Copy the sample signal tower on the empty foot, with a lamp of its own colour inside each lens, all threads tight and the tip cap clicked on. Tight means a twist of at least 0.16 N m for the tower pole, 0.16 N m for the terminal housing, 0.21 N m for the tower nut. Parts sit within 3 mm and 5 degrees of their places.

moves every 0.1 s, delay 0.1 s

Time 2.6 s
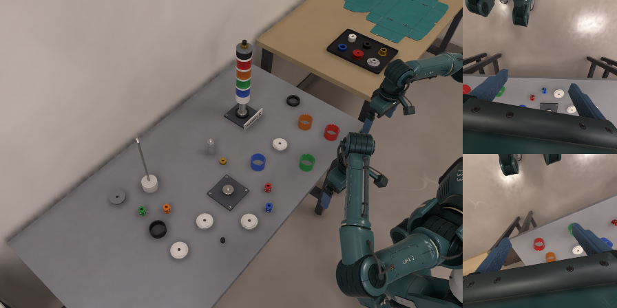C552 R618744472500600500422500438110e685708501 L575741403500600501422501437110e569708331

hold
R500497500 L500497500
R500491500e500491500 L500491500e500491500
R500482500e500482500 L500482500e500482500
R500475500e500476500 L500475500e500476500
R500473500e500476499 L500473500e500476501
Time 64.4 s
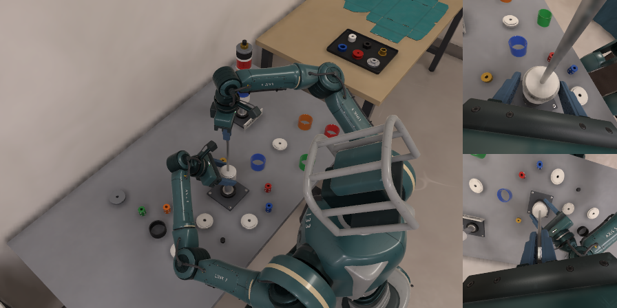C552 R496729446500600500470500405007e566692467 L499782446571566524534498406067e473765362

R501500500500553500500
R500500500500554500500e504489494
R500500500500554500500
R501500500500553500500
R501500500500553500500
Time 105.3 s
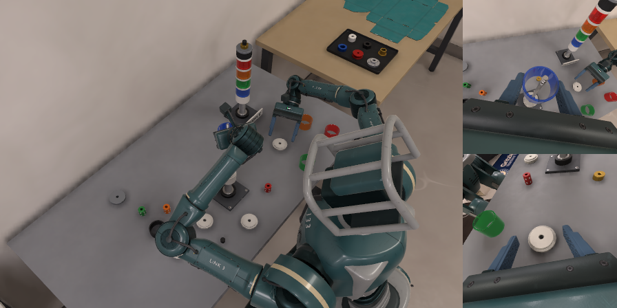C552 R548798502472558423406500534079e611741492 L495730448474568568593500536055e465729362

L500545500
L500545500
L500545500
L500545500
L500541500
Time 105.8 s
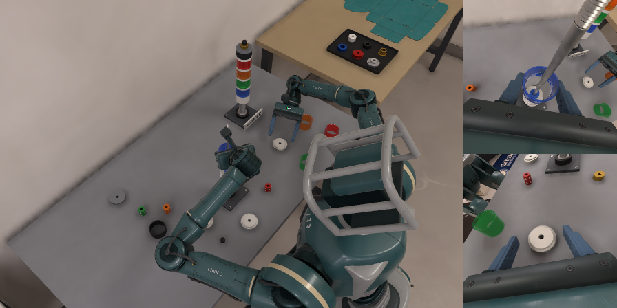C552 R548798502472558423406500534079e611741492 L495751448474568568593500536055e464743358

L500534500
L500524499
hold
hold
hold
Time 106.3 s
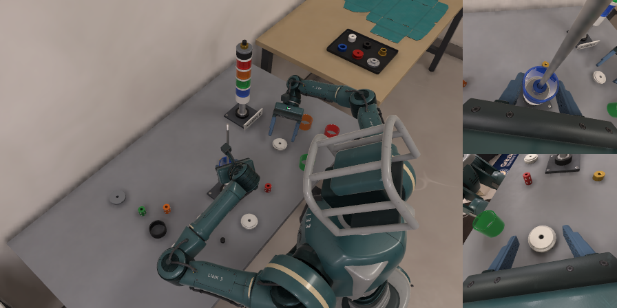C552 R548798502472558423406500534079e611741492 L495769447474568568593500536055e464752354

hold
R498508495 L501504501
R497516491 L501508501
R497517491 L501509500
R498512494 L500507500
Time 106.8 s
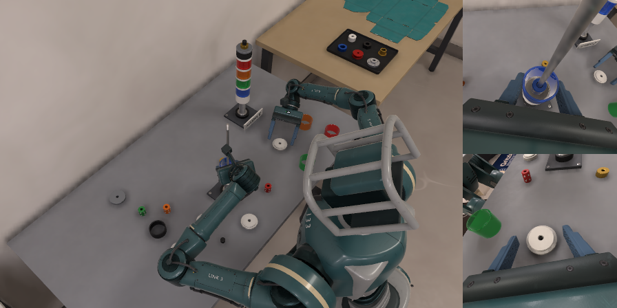C552 R547803500472558423406500534079e611743492 L495771448474568568593501536055e464753354

R499506497
R500503499 L500502500500500500500
hold
R500500500
R500500500500500500472 L500500500500500500512
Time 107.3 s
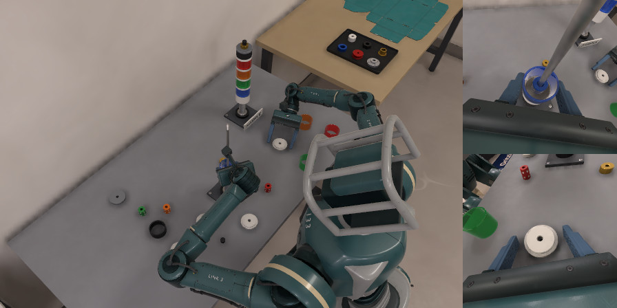C552 R547805498472558423406500534079e611744491 L495772448473568568593501536055e464754354

hold
hold
hold
hold
hold
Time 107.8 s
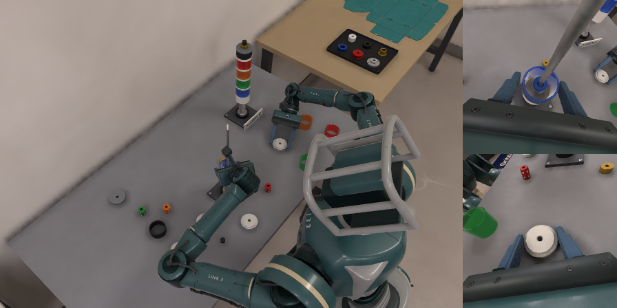C552 R547805498472558423406500534057e611744491 L495772448473568568593501536067e464754354

R500498500 L500500498
R498486499500500500492 L504499489
R496472496 L507498478
R490460490500499500500 L506498474
R485454485500498500500 L501500476500501500493
R480452481e501479502 L487503478500502500500
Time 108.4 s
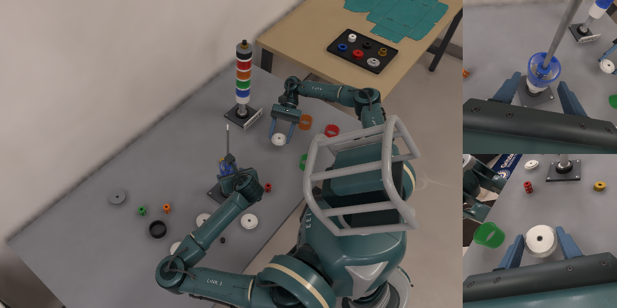C552 R544793496473558423406500534057e614740492 L498772439473568569593501536067e463755349

R479453479500498500500 L472507479500503500500
R478453479499498500500 L460510481500503500500
R478453479499498500500 L454512485500503500493
R477453479499498500500 L450514490500500500500e498495459
R478454478500498500500 L449516494500497500500e500495471
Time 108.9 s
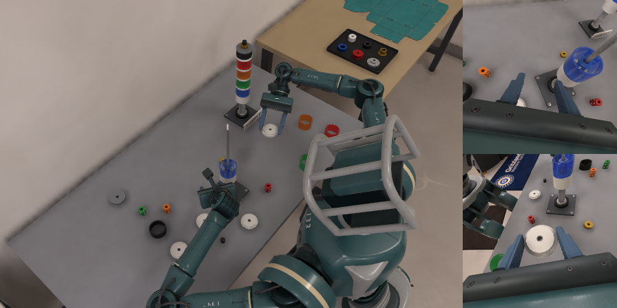C552 R533768485475558422405500531057e613730492 L480776429477568570595501531053e460755327

R478454479500498500500 L449517497500495500500
R478453479e483479498 L450519498500495500500
R478453479 L450519497500496500500
R479452479 L450519496500498500493
R480452480 L451517495
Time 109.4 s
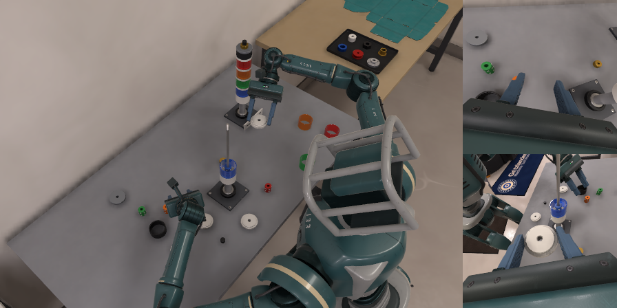C552 R521743474477558422404500528057e605721491 L453786427472568568593501538053e460754316

R481452480 L451517494
R481451481500502501500e483476492 L452518493500501500500
R481451480500503501500e483476491 L454518493
R480457478500504500500e484478490 L461514494500501501500
R478464474499504500500e484480489 L471510496500501501500
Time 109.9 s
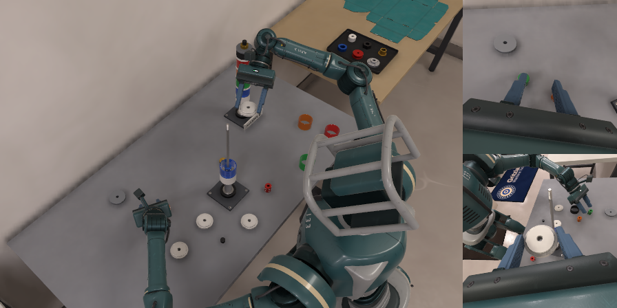C552 R511717463475558423405500531057e595709488 L428796424473569568593500536046e461754313

R474476467499503500500 L484505498
R471487463 L494501499
R474497467
R481502475
R491502486
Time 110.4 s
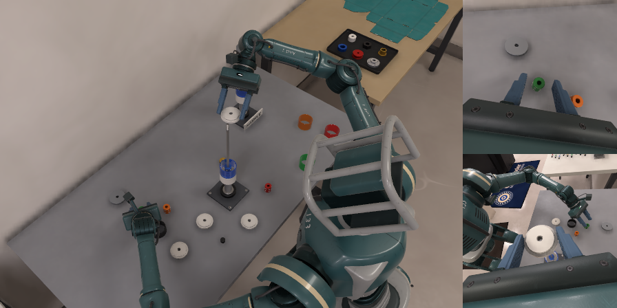C552 R498709446472558423406500534057e584702482 L422798423474568568593501536046e461754314

R497501495
R500500500
hold
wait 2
R500504501 L499512505
R500508501 L498522509
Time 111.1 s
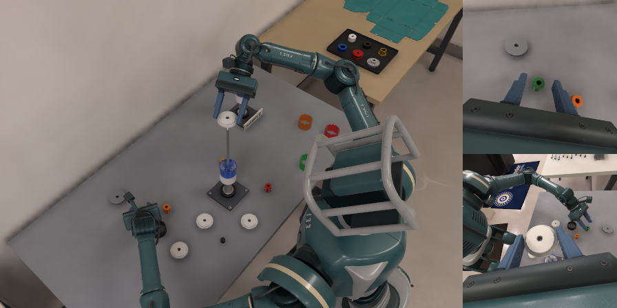C552 R496709444472557423406500534057e582702481 L422798423474568568593501536046e461754314

R500510500 L498524509
R500510500 L498517505
R500513500 L499508502
R500519500
R501527500e507510506
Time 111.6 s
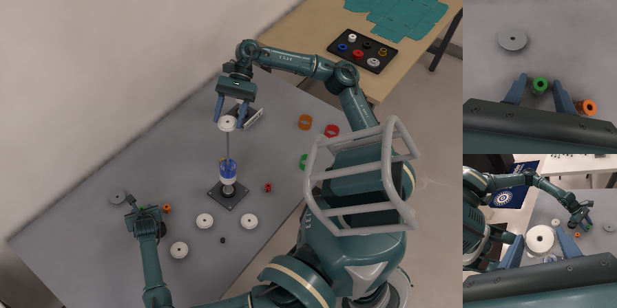C552 R496714444472557423406500534057e583705483 L422807426474568568593501535046e461758318

R501533500e507511506 L500500500
R500536501e506513506
R500537501
R500536500
R500536500
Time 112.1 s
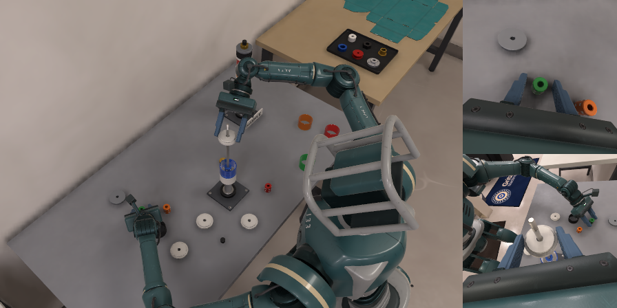C552 R496731444472557423406500534057e586711486 L422807426474568568593501535046e461758318

R500536500
R500536500
R500536500e502513503
R500535500
R500533500
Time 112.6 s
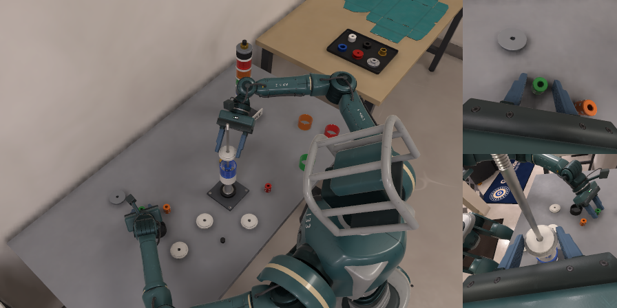C552 R496751444472557423406500534057e587720488 L422807426474568568593501535046e461758318

R500530501
R500520501
R500511500
R500505500
hold
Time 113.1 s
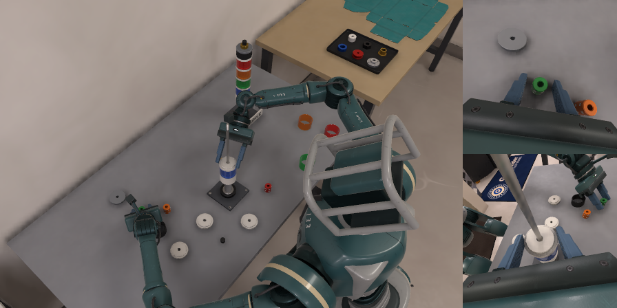C552 R496763444472557423406500534057e586726489 L422807426474568568593501535046e461758319

hold
R500500500500500500512 L500500500500501500472
hold
hold
hold
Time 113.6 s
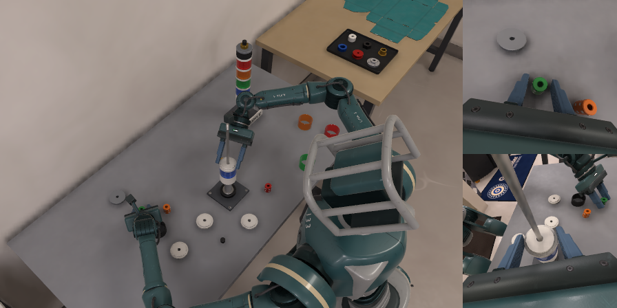C552 R496764444472557423406500534057e586726489 L422807426474568568594501535035e461758319

hold
hold
hold
L500500500500500500492
R501499502 L500498500
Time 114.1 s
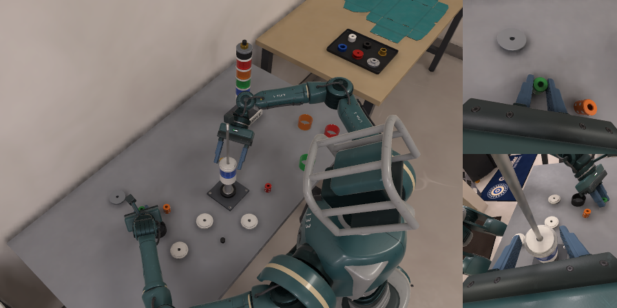C552 R496764444472557423406500534069e586726489 L422807426474568568594501535023e461758319

R505498512 L500487500
R509498523 L502473500
R515501528 L506461500500502500500
R521504526500499500500e518501504 L511456499500503500500
R531510522500498500500e526502505 L519454501500505500500e495480495
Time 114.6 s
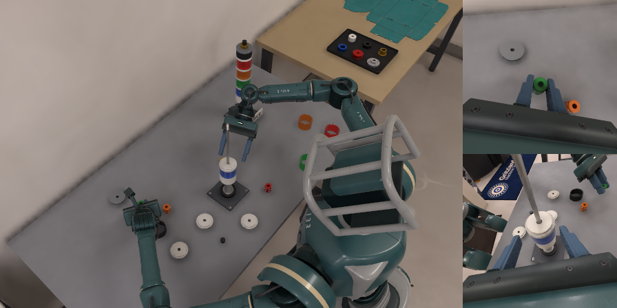C552 R501764453472557423406500534069e590727490 L423795426475568569594501533023e460754317

R542516519500497500500e536504505 L527454504500506500500
R548520518500497500500 L531455507499507500500
R549520516500496500500 L533456508499507499500
R549521515500496500500 L534457509500507499500
R550521515500496499509 L535458509500506500500
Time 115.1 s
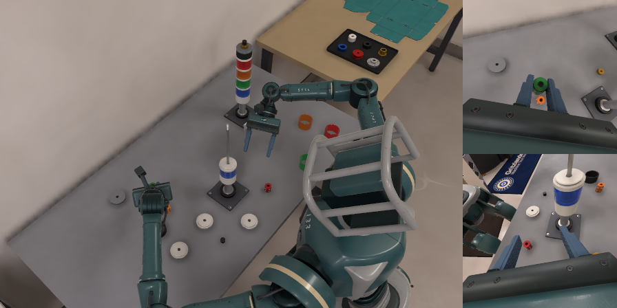C552 R524773463476557422404499529069e608729492 L438771429483569571597500523023e458745316

R550521516500496499500 L536458509500506500500
R550522515500496500500 L535458509500507500500
R549521515500496500500e533504493 L535458509500507500500
R549521515500496499500e529500493 L535458509500507500500
R549521516501496500500 L535458509500506500500
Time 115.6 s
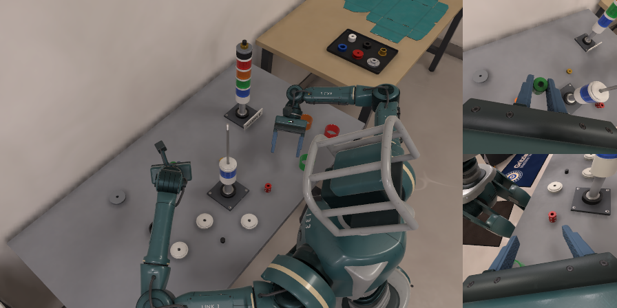C552 R550784471481557420403500523078e627734490 L456748434491568572599500511023e457737323

R548521515501497500500 L535459509500506500500
R540517512500497499500 L536458509500507499500
R530512509500497499500 L535458509500507499500
R516507505 L535460511500507500500
L537461512501507500500e507473525
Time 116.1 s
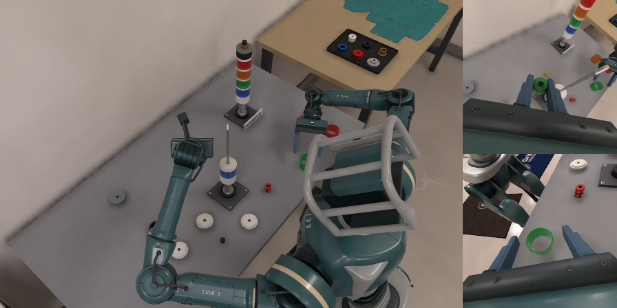C552 R571793478486558420402500518078e639735486 L474726439501568573600499500023e457726334

L540464514501508500500
L540469515500508500500
R500500500 L534480516500508500500
L526490514500506500500
L514497508
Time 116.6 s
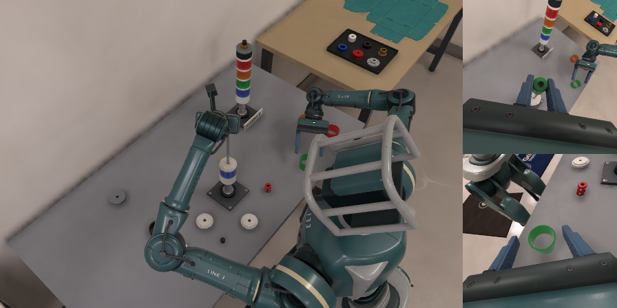C552 R571793478486558420402500517078e639735486 L494710447511568572599500486023e462714349

L505499503501501500500
hold
hold
R499508498 L500505500
R499516495 L500509500
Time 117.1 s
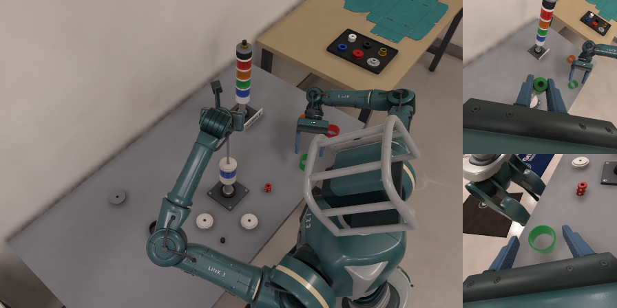C552 R571793478486558420402500517078e639735486 L496710449512568573599500484023e463713351

R499521493 L499511500
R499520492 L499510500
R499516494 L500515499
R499511497 L500523499
L500531500
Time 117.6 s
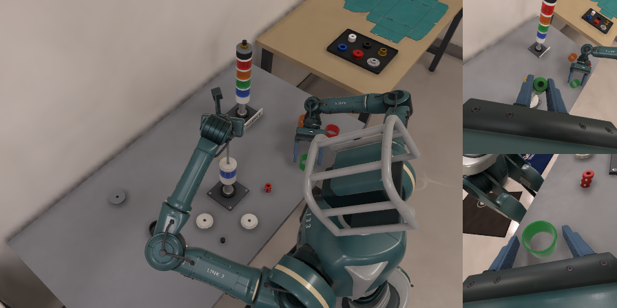C552 R571802474486558420401500517078e637737486 L496717448512568573599500484023e462716350

L500535500
R500500500 L500538500
L500539500
L500538500
L500538500
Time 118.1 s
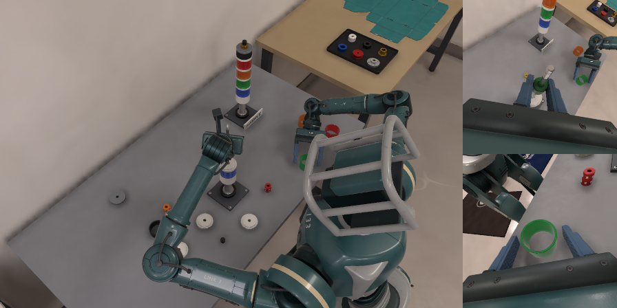C552 R571803474486558420402500517078e637737486 L496734448512568573599500484023e459727347

L500538500
L500538500
L500536500
L500532500
L500523500
